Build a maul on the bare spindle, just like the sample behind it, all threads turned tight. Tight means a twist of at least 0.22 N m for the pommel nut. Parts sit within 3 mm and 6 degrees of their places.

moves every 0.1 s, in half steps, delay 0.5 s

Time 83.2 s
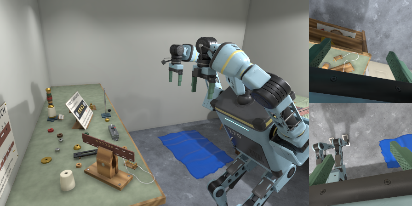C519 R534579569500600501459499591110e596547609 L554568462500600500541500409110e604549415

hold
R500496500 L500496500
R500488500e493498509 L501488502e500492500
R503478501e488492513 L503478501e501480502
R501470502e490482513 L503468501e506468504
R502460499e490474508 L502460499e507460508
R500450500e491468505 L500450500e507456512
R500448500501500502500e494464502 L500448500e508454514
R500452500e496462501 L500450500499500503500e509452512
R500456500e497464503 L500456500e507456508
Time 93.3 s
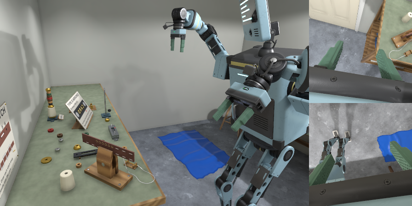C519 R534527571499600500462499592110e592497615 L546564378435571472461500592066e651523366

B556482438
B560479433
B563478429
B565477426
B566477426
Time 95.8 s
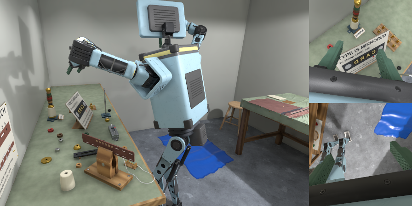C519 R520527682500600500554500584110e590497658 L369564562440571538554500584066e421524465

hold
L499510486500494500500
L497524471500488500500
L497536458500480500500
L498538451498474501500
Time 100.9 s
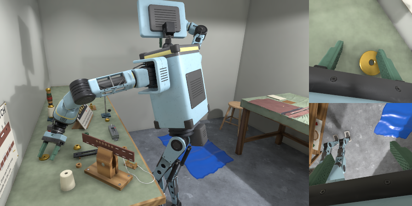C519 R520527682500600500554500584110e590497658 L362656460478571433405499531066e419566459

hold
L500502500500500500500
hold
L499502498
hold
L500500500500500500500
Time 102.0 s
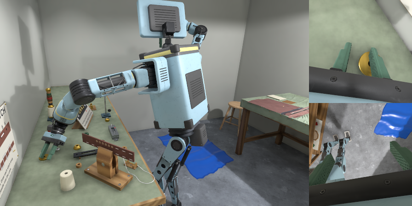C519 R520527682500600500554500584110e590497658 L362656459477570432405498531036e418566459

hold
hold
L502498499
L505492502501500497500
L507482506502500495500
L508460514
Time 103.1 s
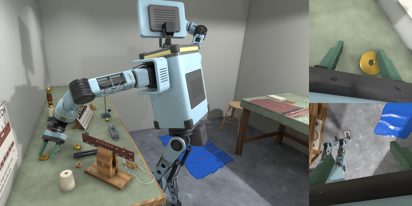C519 R520527682500600500554499584110e590497658 L363652461478571433405500531066e419564457

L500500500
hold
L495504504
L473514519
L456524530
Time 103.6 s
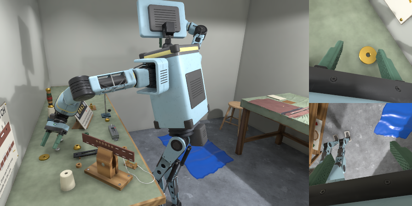C519 R520527682500600500554499584110e590497658 L365643466478571433405500531066e420561455

L466532517
L484534493
L494538479
L494540479e496514512
L494530485
L495518493
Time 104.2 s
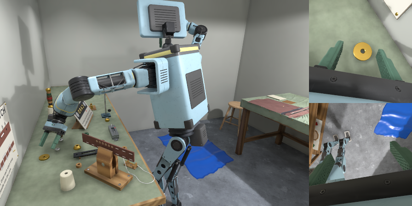C519 R520527682500600500554499584110e590497658 L359647470478571433405500531066e416564463

L499508496
L501506497
hold
hold
L500500500500500500470
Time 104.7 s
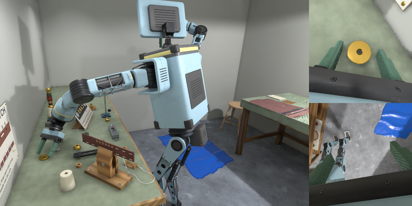C519 R520527682500600500554499584110e590497658 L357656466479571433405500531066e415568466

hold
hold
hold
hold
hold
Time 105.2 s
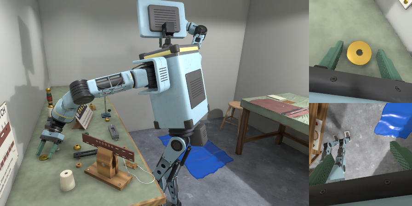C519 R520527682500600500554499584110e590497658 L357657465478571433405500531066e415568466

L501482504500502500500
L502464512500506500500
L509450533500514500500
L517446554500522500500
L520446569500530500500
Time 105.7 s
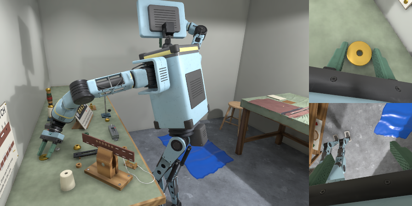C519 R520527682500600500554499584110e590497658 L357657465478571433405500531049e415568466

L524452579502534499500
L526458584501536497500e499476498
L527464586499536498500
L528466588500536500500
L530468587500536500500
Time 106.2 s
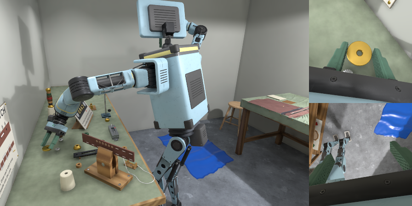C519 R520527682500600500554499584110e590497658 L360645476468571438411500546049e417562460

L528466590500538500500
L529466592500538500500e488484524
L531466591500536500500e486484531
L532464593500536500500e486482531
L534462594500536500500
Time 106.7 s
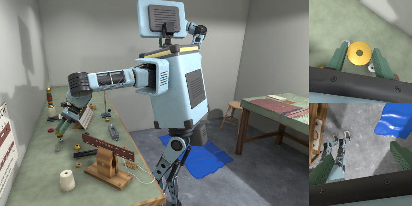C519 R520527682500600500554499584110e590497658 L368635499449572453432500573049e416557461

L536462593500536500500
L537462595500536500500
L538460597500538500500
L539460596499538503500e488476552
L541460596501536502500e489474556
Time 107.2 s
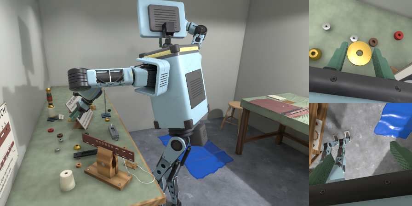C519 R520527682500600500554499584110e590497658 L377625524436572473461500592049e413553469

L541462596500536500500e491476555
L543464595500536500500e493480554
L545460599501538502500e496476557
L547464598500538500500e498478556
L546464596500536500500e499478554
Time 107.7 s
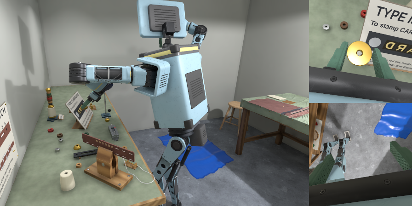C519 R520527682500600501554499584110e590497658 L388614551429571497495500600049e410548482

L545466594500536500500e502478555
L546466596502538499500e506478554
L545466594502536499500
L540470585500532500500
L532478571500528500500
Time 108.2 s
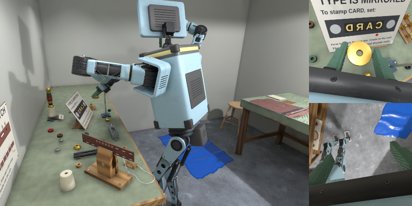C519 R520527682500600500554499584110e590497658 L400604576432571520529501596049e409542497

L518486553500520500500
L506494536500512500500
L501496519
L500498506502502499500
hold
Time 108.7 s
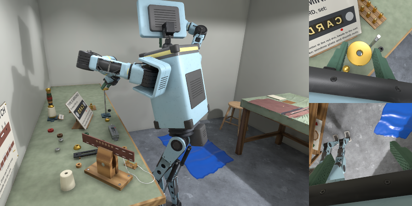C519 R520527682500600500554499584110e590497658 L412596600442571540557500582049e410537511

hold
L487502510
L471504520
L467506526
L471506524
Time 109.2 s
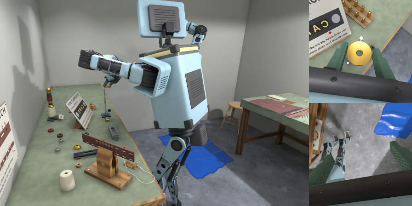C519 R520527682500600500554499584110e590497658 L413596605445571544562500578049e411537513

L479508517
L488508507
L494508502
L499510503
L499514503
